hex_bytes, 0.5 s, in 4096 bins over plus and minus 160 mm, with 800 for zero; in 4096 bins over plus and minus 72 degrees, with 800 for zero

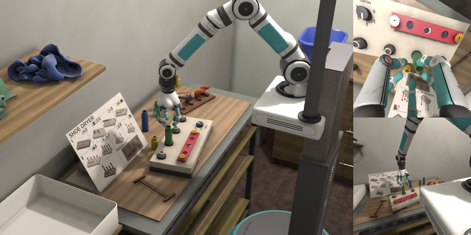R -35 1192 1882, 1 100 -1, -85 1 -53, 46, tips 0 -30 146, 29 -10 147, 18 26 146, -18 26 146, -29 -9 146. Base. Camera 1370, 0 53 85, 100 0 0

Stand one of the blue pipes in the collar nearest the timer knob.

30957A72F8037F9772B408008008008008008008008008008087F580D800800800800800800
